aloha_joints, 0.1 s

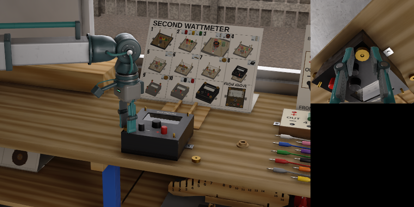R joints -28 88 179 179 0 -88 161, 775 381 85, 0 0 -100, -73 68 0, 29. Torso joints 607. Base. Camera 1167 -916 702, -22 90 -38, 97 24 1
[-0.484, 1.541, 0.179, 0.179, 0.000, -1.539, 2.807, 0.31, 0.607, 0.000, 0.000, 0.000]

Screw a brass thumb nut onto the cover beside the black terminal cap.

[-0.484, 1.541, 0.179, 0.179, 0.001, -1.540, 2.161, 0.31, 0.607, 0.000, 0.000, 0.000]
